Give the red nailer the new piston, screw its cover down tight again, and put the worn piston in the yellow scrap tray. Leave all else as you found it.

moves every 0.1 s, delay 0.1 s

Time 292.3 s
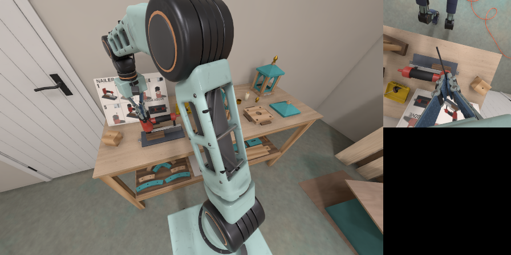C546 R440599370500600500428500431003e498512305

hold
R500501500
hold
hold
R500501500501506500500
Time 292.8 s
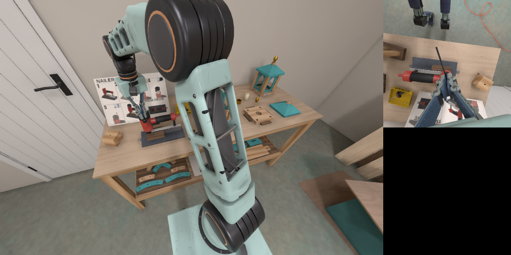C546 R440599370499600500423499437003e498512305

R499501500500510500500
R499501500500512500500
R499501500500511500500
R499501500500507499500
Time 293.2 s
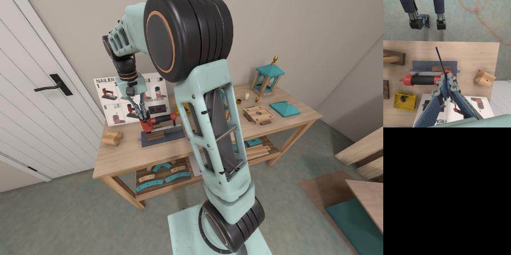C546 R440599370499600500416499445003e497512304

hold
hold
R500501500500493500500
R500501500500487500500
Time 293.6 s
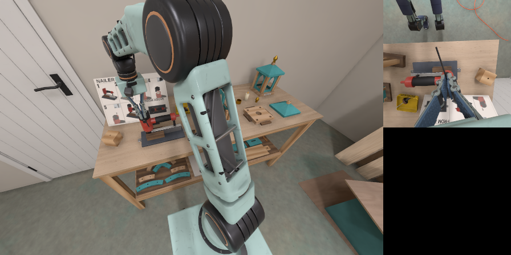C546 R440599370499600500414499449003e497512304

R500501500500490500500
R500500500
R500498500
R500495500
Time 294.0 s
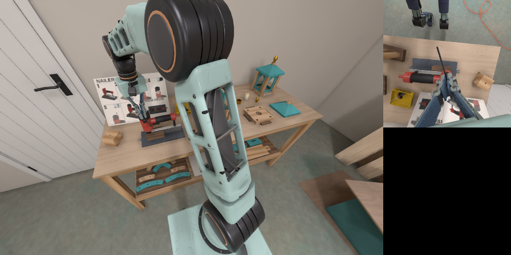C546 R440599370499600500421499439003e498511304

hold
hold
hold
R489483494504508501500
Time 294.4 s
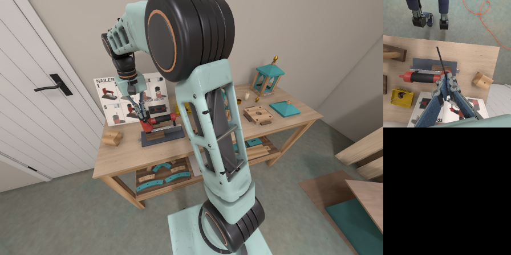C546 R440598370499600500421499439003e498511304

R477468487507517502500
R464473479509523503500
R454490476510526506500
R449502473511528508500
